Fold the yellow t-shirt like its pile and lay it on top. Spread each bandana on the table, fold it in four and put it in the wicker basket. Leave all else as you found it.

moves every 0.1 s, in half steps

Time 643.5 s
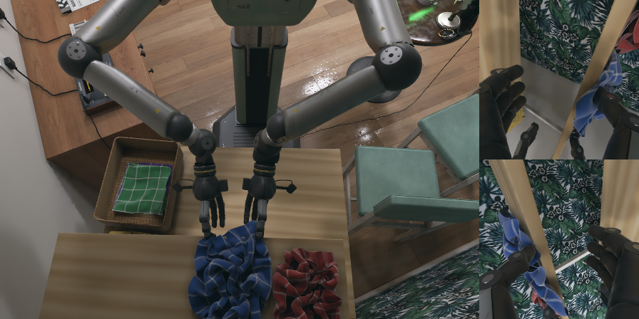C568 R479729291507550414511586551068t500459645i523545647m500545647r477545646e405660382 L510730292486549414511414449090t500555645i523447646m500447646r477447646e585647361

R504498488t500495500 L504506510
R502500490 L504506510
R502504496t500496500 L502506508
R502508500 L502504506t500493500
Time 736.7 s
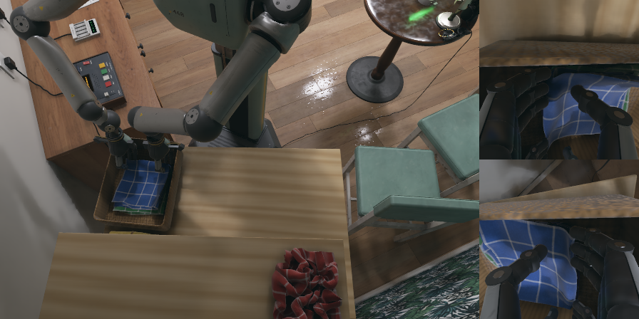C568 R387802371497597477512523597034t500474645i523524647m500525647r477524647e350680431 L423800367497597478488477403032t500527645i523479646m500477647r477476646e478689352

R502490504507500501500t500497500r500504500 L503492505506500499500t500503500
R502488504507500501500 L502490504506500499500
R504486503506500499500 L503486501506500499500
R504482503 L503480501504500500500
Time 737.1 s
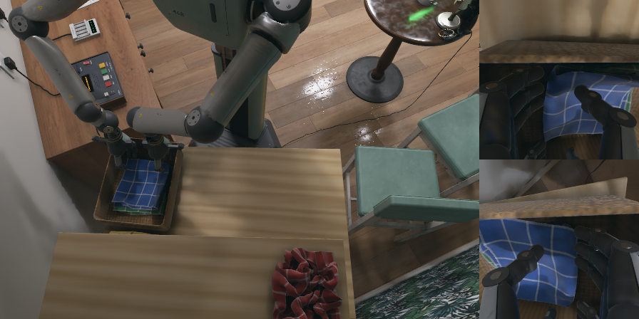C568 R387800372498598482512518598039t500471645i523528646m500528647r477528647e351679429 L423798367498598482488482402040t500530645i523472646m500472647r477472646e479688350

R504476503503500501500 L503474501
R501466502503500501500 L503468501502500499500
R502460499e494474496 L503462501
R503460501498500501500 L503460501498500501500
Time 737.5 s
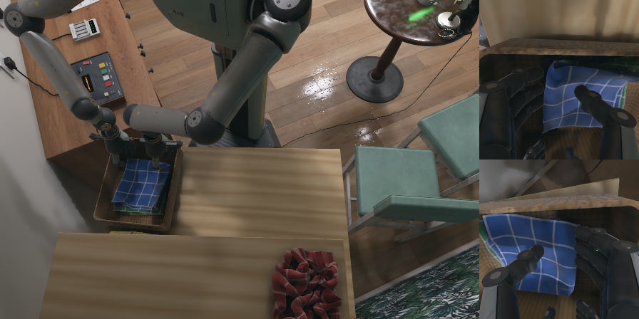C568 R387793372498599484512516598039t500471645i523528646m500528647r477528647e349675429 L423792367498599484488483402040t500530645i523472646m500472647r477472646e480684348

R503456501494500501500 L502456499494500501500
R503452496489500501500 L501452497489500501500
R502448495487500502500 L500450496487500502500
R503446492487500502500 L500448491487500502500e480448496
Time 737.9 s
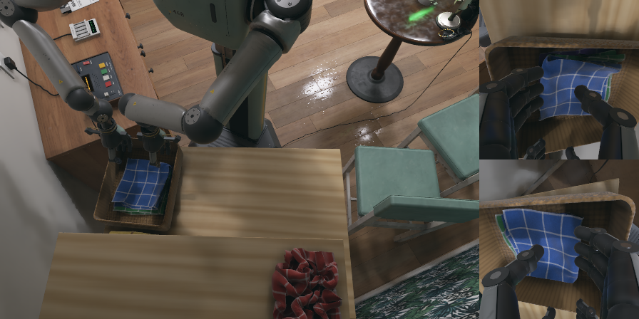C568 R387783371497597477512523596039t500471645i523528646m500528647r477528647e346670434 L423782367497597477488477404040t500530645i523472646m500472647r477472646e479679346

R502446490489500501500 L501444488487500502500e470430502
R502454490491500500500 L503452487489500501500e473434504
R503464492492500502500 L503464492493500499500e484456504
R503478496 L503480496
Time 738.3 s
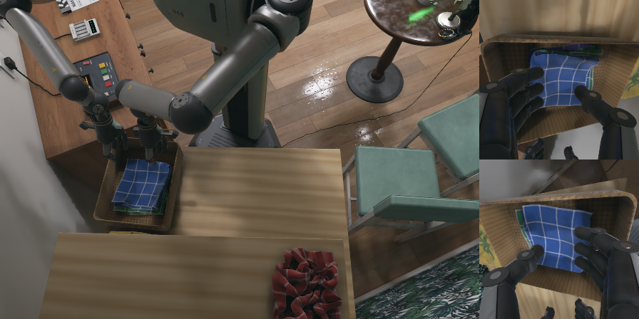C568 R387773369496595470512531594039t500471645i523528646m500528647r477528647e344666438 L422772364496595470488469406040t500530645i523472646m500472647r477472646e474666346

hold
hold
hold
L503498501
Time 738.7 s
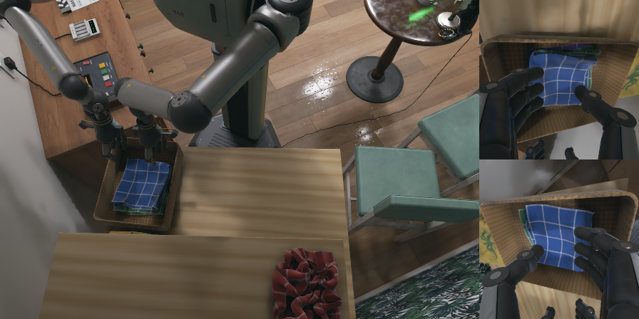C568 R387772368496595469512531594039t500471645i523528646m500528647r477528647e344665438 L422771364496595469488469406040t500530645i523472646m500472647r477472646e473665347

B497503508
B492509522
B487516538
B483521551
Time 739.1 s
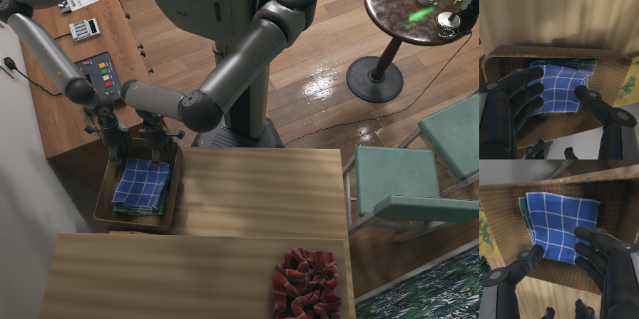C568 R396773364498595469506531595039t500471645i523528646m500528647r477528647e350665430 L432771361499595469494469405040t500530645i523472646m500472647r477472646e485665347

B479525561
B476527566
B475527569
B476526567
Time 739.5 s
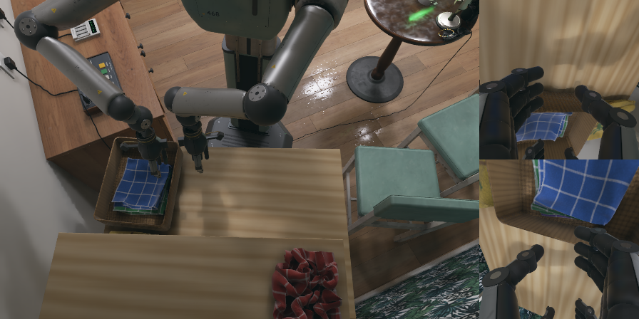C568 R431772351504595469487531594039t500471645i523528646m500528647r477528647e371665408 L467771356504595470513469406040t500530645i523472646m500472647r477472646e520665353

B478524562
B482521553
B486516541
B491511526
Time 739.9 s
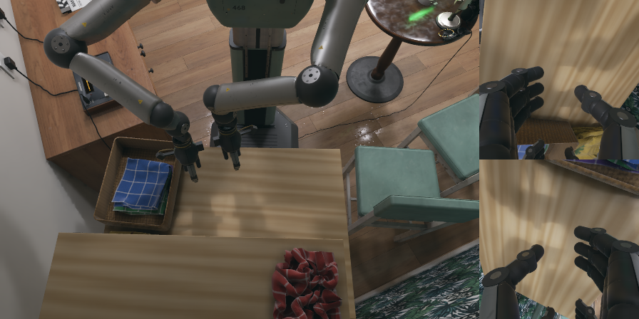C568 R460772348508595470472531591039t500471645i523528646m500528647r477528647e392665393 L495771358509595471528469409040t500530645i523472646m500472647r477472646e548665363

hold
hold
hold
hold
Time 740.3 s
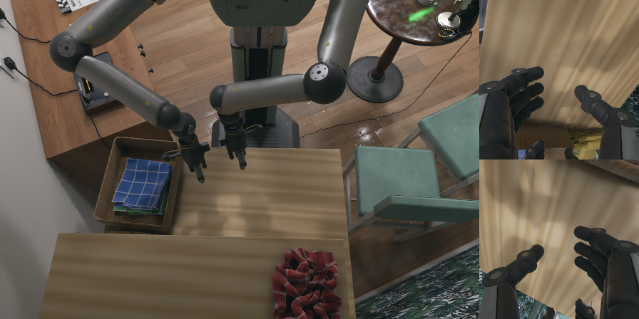C568 R463773347509595471470531590039t500471645i523528646m500528647r477528647e395665392 L497771358510595471530469410040t500530645i523472646m500472647r477472646e551665365

hold
hold
hold
hold
